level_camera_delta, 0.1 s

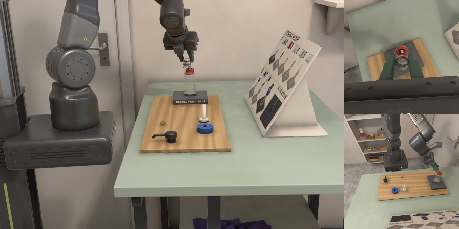R 43 296 1547, 21 76 62, 95 0 -32, 27. Camera 475, -1 31 95, 100 3 0

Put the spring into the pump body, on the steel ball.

R504501511500500500494
